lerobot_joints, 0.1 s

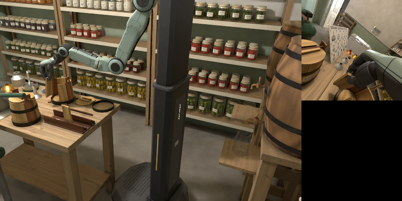R joints -23 18 89 -8 -61 10, 692 254 227, 18 4 -98, 95 24 18, 3, tips 19 45 148, 31 66 150, 8 68 149, -13 52 67. Torso joints 823. Base. Camera -713 1124 837, 49 -75 -45, -83 -56 3
{"j1.pos": -23.1, "j2.pos": 18.1, "j3.pos": 89.5, "j4.pos": -7.7, "j5.pos": -60.6, "j6.pos": 10.0, "grip.pos": 3, "thumb_x.pos": 18.8, "thumb_y.pos": 44.5, "thumb_z.pos": 148.3, "index_x.pos": 30.8, "index_y.pos": 65.9, "index_z.pos": 150.1, "middle_x.pos": 7.7, "middle_y.pos": 67.6, "middle_z.pos": 149.4, "ring_x.pos": -13.3, "ring_y.pos": 52.2, "ring_z.pos": 66.9, "t1.pos": 823.3, "forward.pos": 0.0, "left.pos": 0.0, "turn_left.pos": 0.0}

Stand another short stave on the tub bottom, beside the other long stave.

{"j1.pos": -19.0, "j2.pos": 19.3, "j3.pos": 87.0, "j4.pos": 3.1, "j5.pos": -58.4, "j6.pos": -4.7, "grip.pos": 0, "thumb_x.pos": 21.2, "thumb_y.pos": 61.6, "thumb_z.pos": 142.7, "index_x.pos": 28.8, "index_y.pos": 57.0, "index_z.pos": 147.1, "middle_x.pos": 7.3, "middle_y.pos": 60.5, "middle_z.pos": 146.0, "ring_x.pos": -13.3, "ring_y.pos": 52.3, "ring_z.pos": 66.9, "t1.pos": 823.4, "forward.pos": 0.1, "left.pos": 0.0, "turn_left.pos": 0.0}
